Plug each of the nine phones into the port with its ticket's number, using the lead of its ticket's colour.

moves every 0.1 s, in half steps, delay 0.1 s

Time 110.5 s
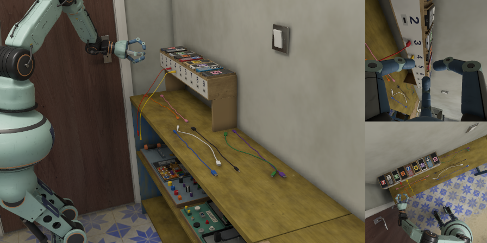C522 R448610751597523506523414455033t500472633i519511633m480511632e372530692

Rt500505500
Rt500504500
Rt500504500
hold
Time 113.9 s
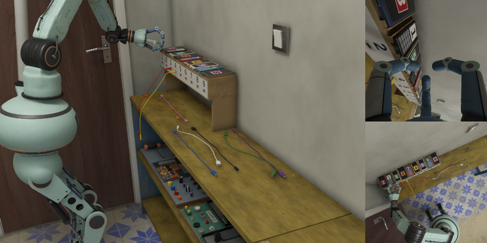C522 R471600765597523506523414455026t500479633i519511633m482511633e390517711

hold
hold
hold
R500492500
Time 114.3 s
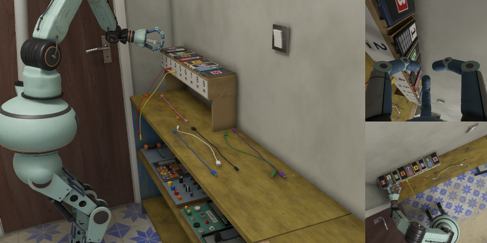C522 R471600765597523506523414455026t500479633i519511633m482511633e390517711

R500486500500498502500
R496486500498494504500
R494490500496490504500
R490500503495484508500
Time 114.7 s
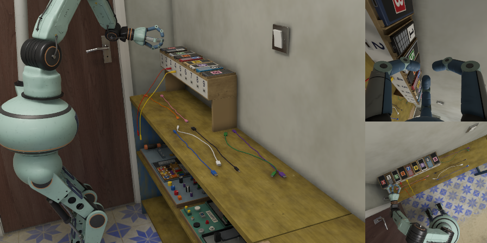C522 R470598766596525510527414457026t500479633i519511633m482511633e389514708

R488512505493480513500
R486526505491474515500
R484538507491470517500
R484546505489468517500
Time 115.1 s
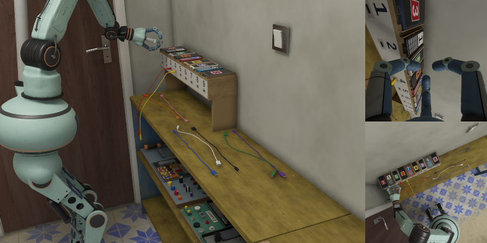C522 R467603767590536525542415468026t500479633i519511633m482511633e389511703

R484550505489468517500
R484548507491470519500
R483548509489468519500
R484546507489468517500
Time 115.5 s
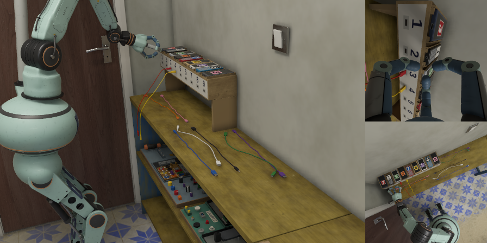C522 R463614769577549542558420487026t500479633i519511633m482511633e392510701

R484546507489468519500
R486544507491470519500
R486542505491472517500
R488540505491474515500
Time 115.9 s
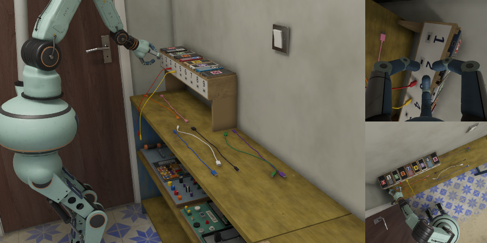C522 R460624771559561553569428507026t500479633i519511633m482511633e396512699

R488536507493476513500
R490532507493480513500
R490530507493480511500
R492528505495482510500
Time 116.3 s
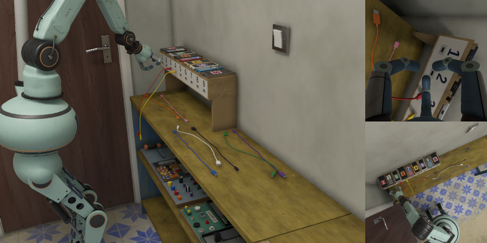C522 R457632772544569557573435522026t500479633i519511633m482511633e400514700

R492526505497482510500
R492524505495484508500
R492522505495486508500
R492520505497486508500
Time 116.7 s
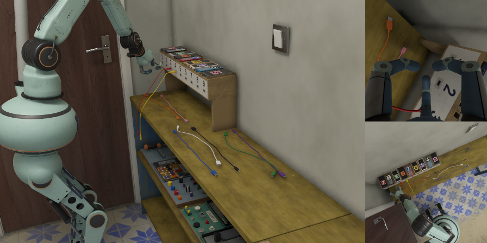C522 R455637773532574559574441532026t500479633i519511633m482511633e404517700

R492520503496486506500
R492522505494486506500
R494522504495486508500
R494520504497486508500
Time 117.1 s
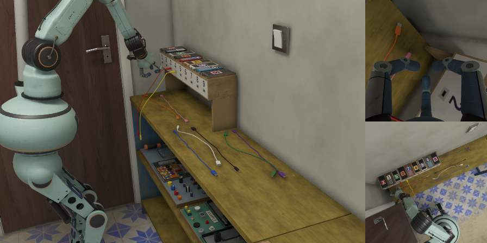C522 R453642774522577560573446542026t500479633i519511633m482511633e407520701

R492522503497486508500
R492524505495484508500
R492526505495484508500
R492528505495482510500
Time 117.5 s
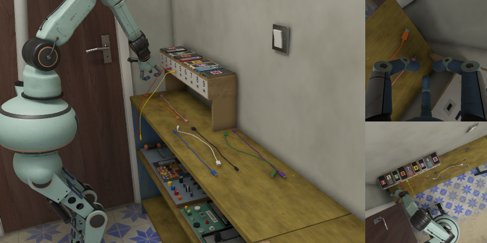C522 R451647775511580559571452552026t500479633i519511633m482511633e410524703

R490528505493480511500
R488532507493478511500
R488538507493478513500
R488540507491476515500
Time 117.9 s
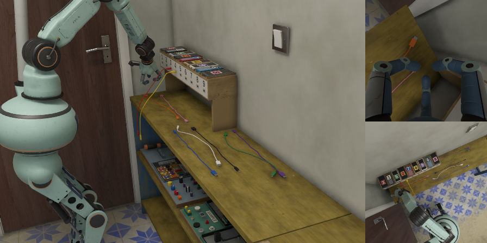C522 R449654776495583555566461564026t500479633i519511633m482511633e415531706

R488540507491474515500
R490536507493476513500
R492530505495482510500
R494522504496486506500
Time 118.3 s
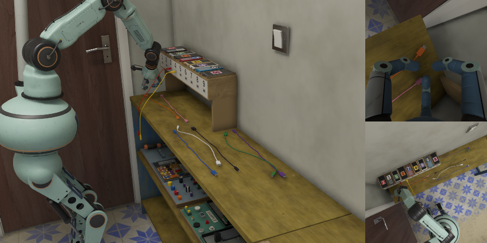C522 R446662778478585548557471577026t500479633i519511633m482511633e419541709

R496514502496492504500
R498506500498496502500
R498502500
hold
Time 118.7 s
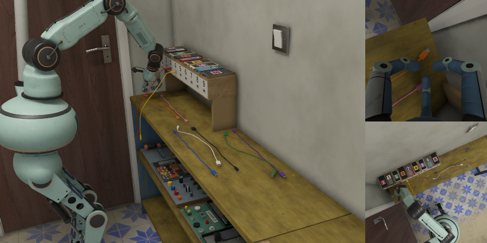C522 R445664778474585546554473580026t500479633i519511633m482511633e420543710

hold
R498502504
R494508506500498500500
R491516511500496500500
R487524515500494500500
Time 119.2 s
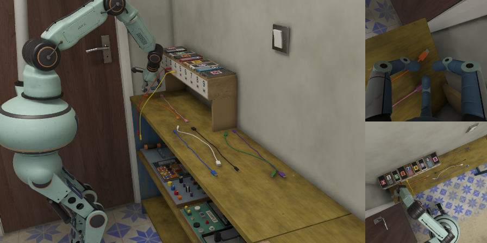C522 R444665779474585546554473580026t500479633i519511633m482511633e420545711

R481528517500494500500
R481526519500494500500
R485526517
R489522513500496500500
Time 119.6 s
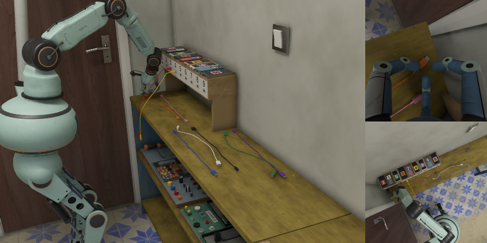C522 R441671782472585544550474582026t500479633i519511633m482511633e420550715

R492518507
R496512502
R498508500
R500504500
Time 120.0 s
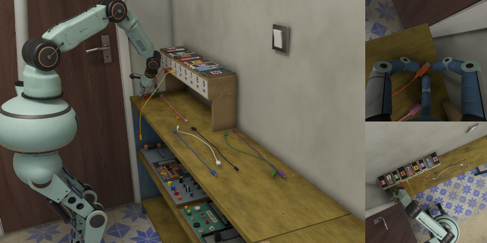C522 R439674784471585544549474583026t500479633i519511633m482511633e420552716

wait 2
Rt500500499
hold
R500502500
hold
Rt500504501i495497500m504497500
hold
R500504502t500504501i495497500m505497500
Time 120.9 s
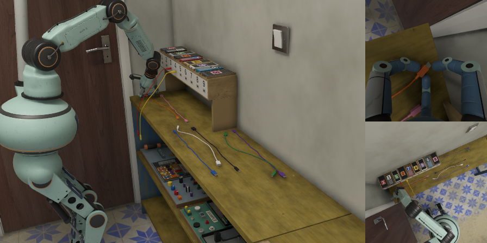C522 R439675784471585544549474583022t500481633i516509633m484509633e420553716

Rt500504500i495497500m505498500
Rt500499500i495497500m501500500
Ri495497499
R500504500i495497499
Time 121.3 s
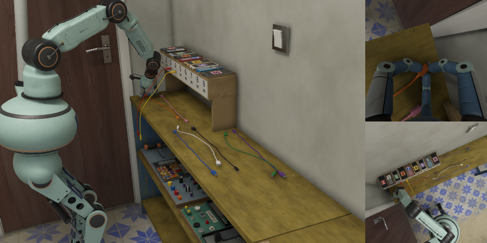C522 R439675784471585544549474583014t500483633i511506633m487509633e420553716

R500504500i495497500
Ri496498500
Rt500501500i499500499m502498499
Rt500503499i497499497m505497497
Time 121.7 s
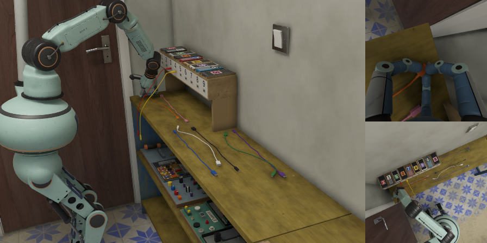C522 R439675784471585544549474583011t500483632i506503633m486509633e420553716

Ri497498497m505496497
Rt500504499i497498498m505496497
Rt500504498
Rm504495497
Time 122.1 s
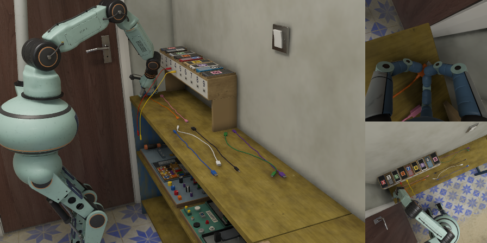C522 R439675784471585544549474583007t500484632i503502630m488509633e420553716

hold
R500500500
R502496500
R502490500500502500500i501500500m503495497
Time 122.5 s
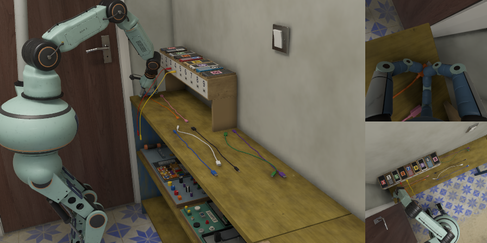C522 R439675784471585544549474583007t500484632i502501630m488509633e420553716

R502482500500506500500t500503499i501501501m502495498
R504480498502510500500
R506482496502516500500i501501501m501495498
R507486491500524500500t500503498
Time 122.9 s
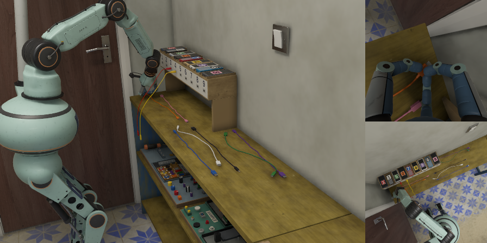C522 R440671783474585546554473580008t500484633i503502630m488509633e419548715

R511490491500528500500
R513496491500534500500m502496498
R513498489500536500500
R513498489500536500500
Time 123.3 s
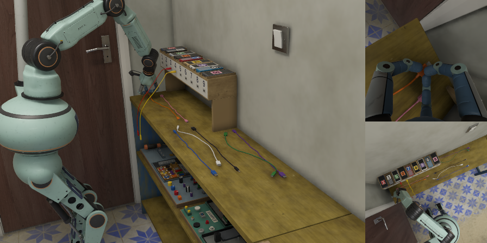C522 R443670782485585551570473566008t500484633i504502630m487508633e418544713

R513500489500536500500
R513500489500536500500
R511500489500534500500
R511500491500532500500
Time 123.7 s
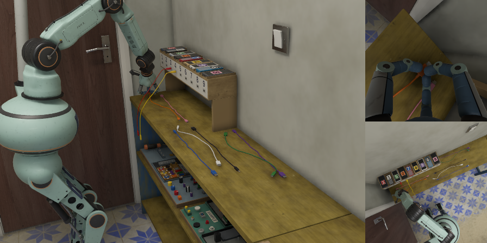C522 R446670779498585553585474545008t500484633i504502631m487508633e417541712

R511500491500532500500
R511500491500530500500
R512500493500528500500
R510500493500526500500
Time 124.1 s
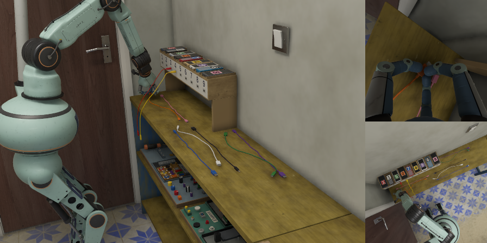C522 R449670777510585552593474524008t500484633i504502631m487508633e415539713

R508500493500524500500
R508500493500522500500
R510500495500520500500
R510500495500520500500
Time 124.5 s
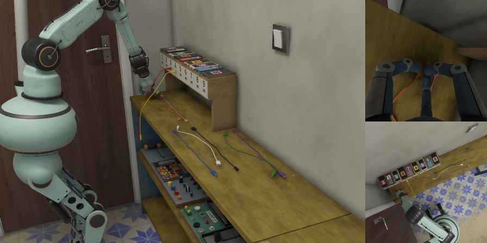C522 R451670776519585549596474508008t500484633i504502631m487508633e414538714

R508500495500520500500
R508498495500520498500
R508498495500520498500
R508500495500520500500
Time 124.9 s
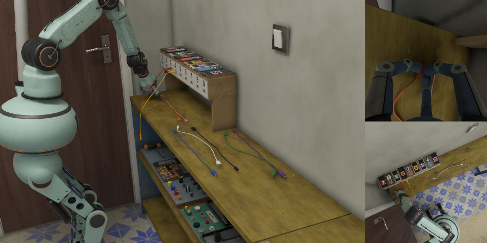C522 R453670774527585546596473493008t500484633i504502631m487508633e412538715

R508500495500518500500
R508500495502520500500
R508500495502520500500
R508500495500520500500
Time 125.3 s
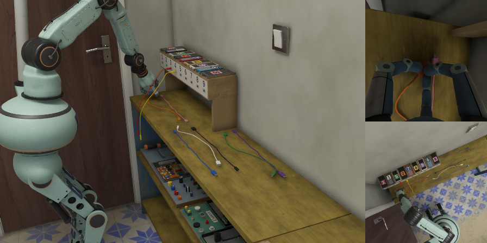C522 R454670773533585542594473480008t500484633i504502631m487508633e411538716

R508498495500518500500
R506500496500516500500
R504500496500514500500
R504500498500510500500
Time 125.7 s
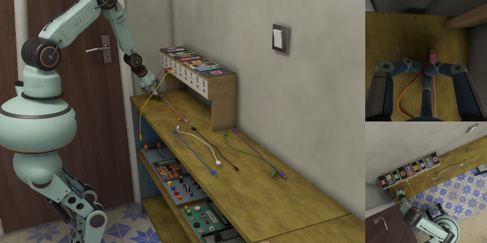C522 R456670772538585537591474468008t500484633i504502631m487508633e410538717

hold
R502500498500502500500
hold
R500500500
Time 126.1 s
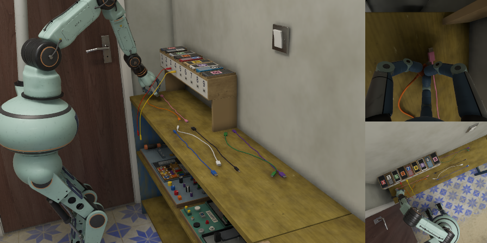C522 R457670772539585536590474465008t500484633i504502631m487508633e410538717

hold
hold
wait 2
R502500502500502500500
R504500504500504500500
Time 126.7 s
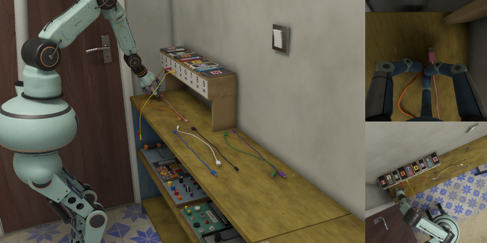C522 R457670772539585536590474464008t500484633i504502631m487508633e410538717

R507502508500508500500
R509504511500512500500
R511502513500512500500
R511502515500514500500
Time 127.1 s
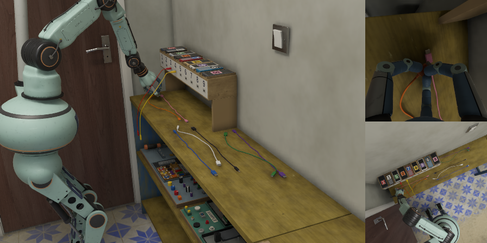C522 R459670774542585533587474458008t500484633i504502631m487508633e410540718

R513502515500514500500
R513504515500512500500
R513506513500510500500
R513506511500508500500
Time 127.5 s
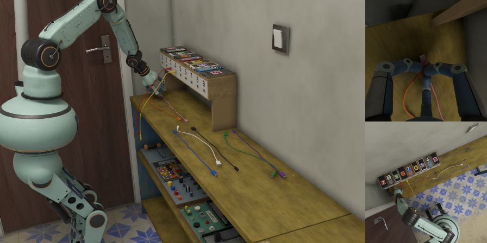C522 R462671777545585529582474450008t500484633i504502631m487508633e409543721

R513506509
R511508507
R508506505
R506502504
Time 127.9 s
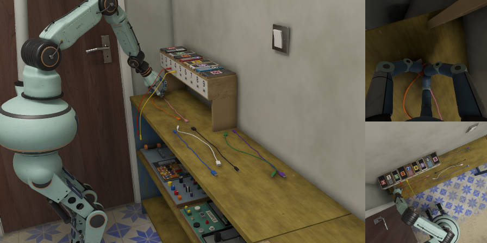C522 R464673779545585528582474448008t500484633i504502631m487508633e410545722

R502502502
hold
R500500500
hold
hold
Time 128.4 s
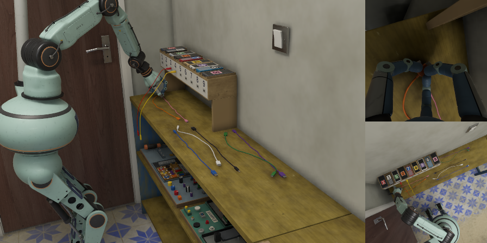C522 R464673779545585528582474448008t500484633i504502631m487508633e410546722

hold
Rt500502498m501498499
Rt500501499m500499500
Rt500499500i501501500m499501500
Rt500496500i503502500m497502500
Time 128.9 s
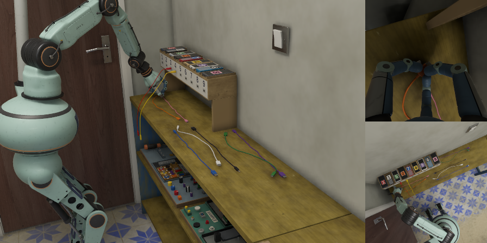C522 R464673779545585528582474448009t500483633i504502631m487509633e410546722

Rt500494500i505503500m495503500
Rt500494500i513507501m494503500
Rt500498500i512507502m496501500
Ri509505502
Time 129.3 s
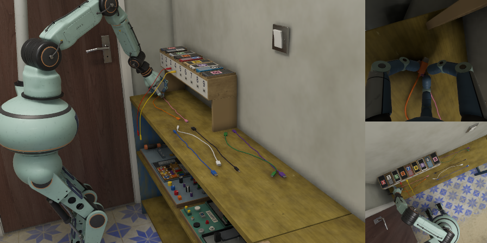C522 R464673779545585528582474448025t500477633i514508631m481512633e410546722

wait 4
Ri501500500
hold
hold
R500494500
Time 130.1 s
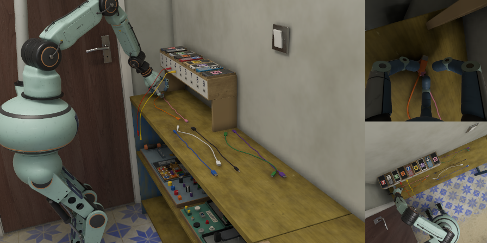C522 R464673779545585528582474448028t500478633i519511632m481511633e410546722

R496488498
R487480493
R477474487
R459470481
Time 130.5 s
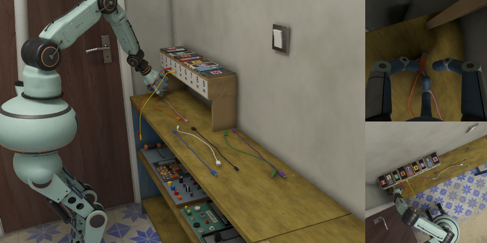C522 R462669777545585528581474448028t500478633i519511632m481511633e408541720

R444468478
R438468476
R444474476
R457480481
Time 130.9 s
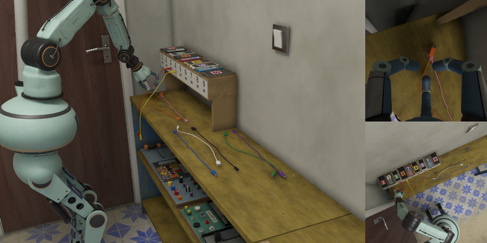C522 R449662772545585528581474448028t500478633i519511632m481511633e402531718

R473488488
R486496493
R496498498
hold
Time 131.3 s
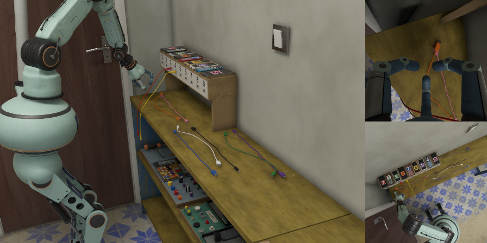C522 R446660771545585528582474448028t500478633i519511632m481511633e400529717

hold
hold
Rt500493506i506504506m494503505
Rt500475514i522513515m478512514
Rt500457515i537522515m463521515
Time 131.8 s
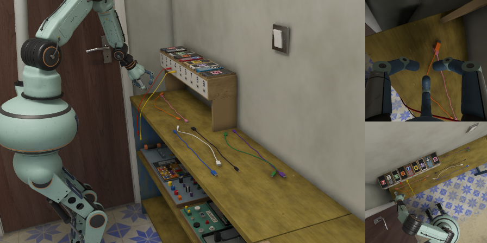C522 R446660771545585528581474448037t500473637i523513636m477513637e400529717

Rt500454507i543525507m458525507
Rt500470500i528516500m472516500
Rt500482497i516509497m484510497
Rm493504498
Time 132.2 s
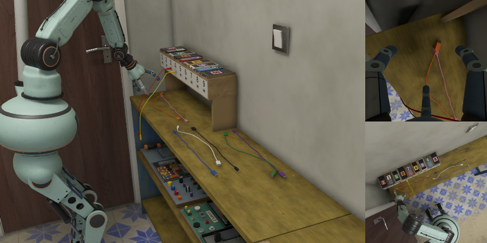C522 R446660771545585528581474448136t500424648i566538648m434538648e400529717

Ri504502499
hold
Rt500506500i495497500m505497500
Rt500514500i490494500m510494500
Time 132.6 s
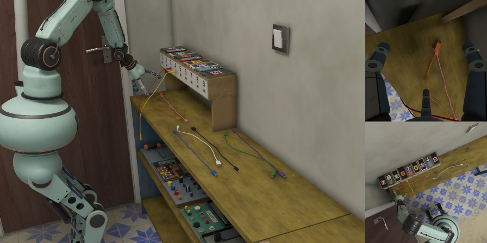C522 R446660771545585528581474448142t500418647i571541647m430541647e400529717

Ri490494500m510494500
R502500498502500498500t500509500i491495500m509495500
R502502498504498496500t500505500i491495500m509495500
R502502498504498496500t500504500i491495500m509494500
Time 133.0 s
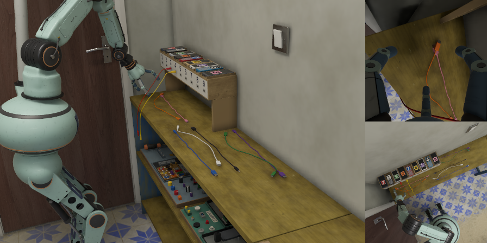C522 R446660771546584529581473448118t500433647i558533647m442533647e400529717

R502500498504498496500t500505500i491495500m509495500
R504500496504496494500t500507500i491495500m509495500
R504500496504496494500t500508500i490495500m510495500
R504502496504498494500t500508500i490495500m510494500
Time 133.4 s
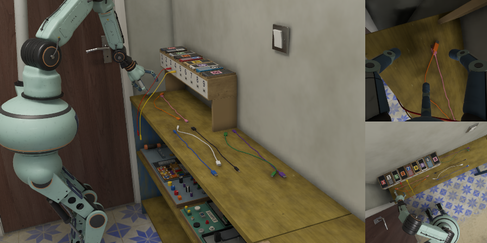C522 R447660770548581532581471450096t500441647i547527647m453527647e401529717

R504502498506498494500t500508500i490494500m510494500
R504500498506496494500t500508500i490494500m510494500
R504500498504496494500t500508500i490494500m511494500
R504502496504496494500t500511500i489493500m511494500
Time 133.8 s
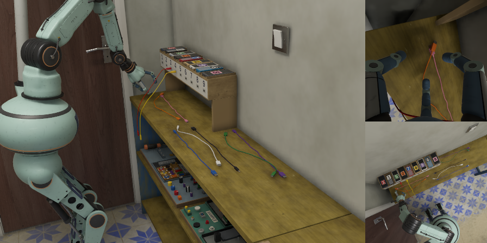C522 R447660769551578536581469450070t500451647i535520647m466520647e402530717

R502502496504496496500t500512500i489493500m511493500
R504500496506498496500t500512500i489493500m511493500
R504500496506498494500t500513499i494497499m505497499
R504502498504496494500t500513499i494497499m505497499
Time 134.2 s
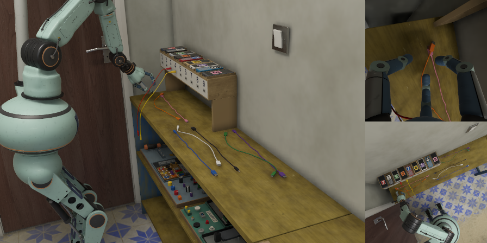C522 R448660769554575540581468451041t500465647i522512647m478512647e403531717

R504502498504496494500t500510500i498499500m502499500
R504502496506496494500t500505498i489494496m511494496
R504502496506496494500t500503500i499499500m502499500
R502500498504498494500t500507497i492495496m508495496
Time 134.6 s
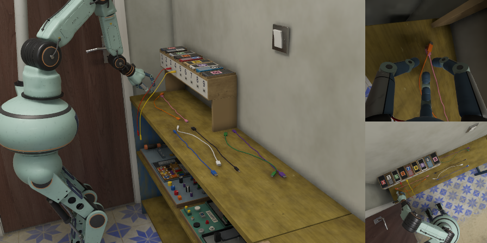C522 R449661768556571544581466452022t500477645i515509645m485508645e404533717

R502500498504498494500t500514494i485491491m515491491
R504502498504496496500t500500501i499500500m500500501
R504502496506496496500t500501500i498499499m502499499
R504500496506496494500t500493504i511507505m489507505
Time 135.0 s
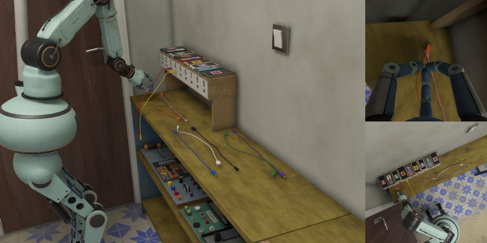C522 R450661768557567547581464453008t500484644i509505642m491504643e406534718

R504500496504496494500i509505504
R504502498504498494500
R504502498506498494500t500499501
R504502498506496494500m499501501
